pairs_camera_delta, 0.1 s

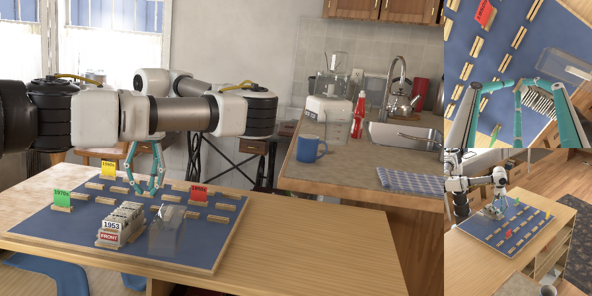R -201 114 1276, -6 96 26, -22 24 -95, 22, tips 0 -17 199, 15 9 199, -16 8 200. Base. Camera 561, 8 -96 -27

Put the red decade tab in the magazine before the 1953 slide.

position x=+48 y=-10 z=+43 rotation rx=+0.4 ry=+0.0 rz=+0.2 grip=-1 thumb thumb_x=+0 thumb_y=-1 thumb_z=+0 index index_x=+0 index_y=+0 index_z=+0 middle middle_x=+1 middle_y=+0 middle_z=+0 | base forward=+0 left=+0 turn_left=+0.0
